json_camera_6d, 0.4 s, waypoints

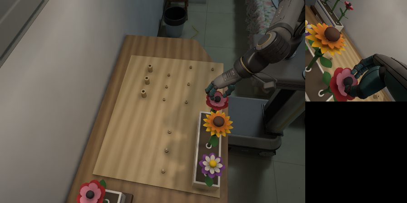R 219 -19 710, 7 53 85, -99 10 2, 26, tips 13 20 104, 20 58 105, 5 58 105. Base. Camera 878, -7 -53 -85
{"arm": {"position": [0.219, -0.019, 0.710], "rotation": [0.076, 0.844, -0.532, -0.995, 0.100, 0.017], "gripper": 0.026, "thumb": [0.013, 0.020, 0.104], "index": [0.020, 0.058, 0.105], "middle": [0.005, 0.058, 0.105]}, "base": [0.000, 0.000, 0.000]}

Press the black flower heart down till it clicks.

{"arm": {"position": [0.219, -0.013, 0.716], "rotation": [0.076, 0.844, -0.531, -0.995, 0.099, 0.015], "gripper": 0.015, "thumb": [0.013, 0.025, 0.104], "index": [0.020, 0.054, 0.105], "middle": [0.005, 0.051, 0.105]}, "base": [0.000, 0.000, 0.000]}
